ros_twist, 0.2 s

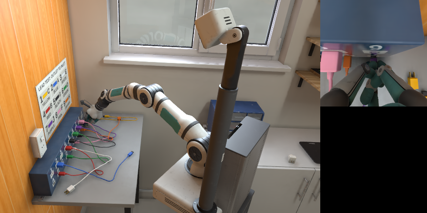R 889 -20 44, 49 34 -80, -14 -88 -46, 16, tips 0 24 107, -23 9 81, 11 11 146, 4 -8 129, -12 -3 145. Base. Camera -286 824 944, 51 -71 -48, -80 -60 5

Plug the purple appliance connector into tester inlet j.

twist: {linear: {x: 0.001, y: 0.002, z: 0.000}, angular: {x: 0.00, y: 0.00, z: 0.00}}
gripper: {position: 0.013}
thumb: {thumb_x: 0.000, thumb_y: 0.000, thumb_z: 0.000}
index: {index_x: 0.000, index_y: 0.000, index_z: 0.000}
middle: {middle_x: 0.030, middle_y: 0.038, middle_z: 0.026}
ring: {ring_x: 0.000, ring_y: 0.000, ring_z: 0.000}
little: {little_x: -0.045, little_y: -0.010, little_z: 0.021}
cmd_vel: {linear: {x: 0.000, y: 0.000}, angular: {z: 0.00}}
